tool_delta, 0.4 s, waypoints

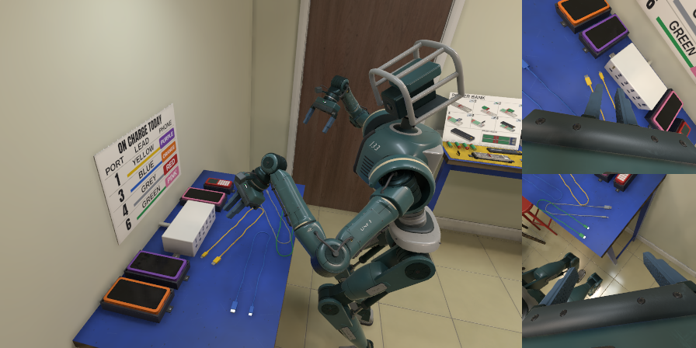R 261 524 1281, -46 82 -34, -59 0 80, 110. L -77 605 759, -63 77 -11, -39 -20 90, 22. Base. Camera 782, 2 52 85, 100 -4 0

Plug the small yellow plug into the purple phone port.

R501500500500500500500 L475503614535476471500 B500500500
